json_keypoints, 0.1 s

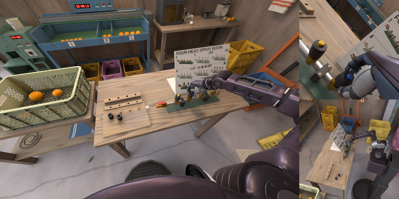R 487 -337 105, -1 -1 -100, 96 29 -1, 35, tips 12 15 104, 20 63 105, 5 63 105, -8 34 52, -18 33 46. Base. Head -9 52. Camera 124 -15 568, 61 -10 -79, -16 -99 0
{"arm": {"points": [488.3, -336.1, 224.9, 460.6, -344.9, 105.3, 512.9, -329.0, 104.5], "thumb": [12.3, 15.4, 104.3], "index": [20.0, 62.5, 105.2], "middle": [4.8, 62.7, 105.2], "ring": [-8.2, 34.3, 51.7], "little": [-17.9, 32.8, 46.5]}, "base": [0.0, 0.0, 0.000], "head": [-0.160, 0.909]}

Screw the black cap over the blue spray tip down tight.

{"arm": {"points": [488.4, -337.7, 224.3, 465.4, -354.9, 104.6, 509.0, -321.0, 104.1], "thumb": [12.3, 15.2, 104.3], "index": [20.0, 63.1, 105.2], "middle": [5.6, 63.1, 105.2], "ring": [-8.2, 34.2, 53.7], "little": [-17.9, 32.8, 49.5]}}
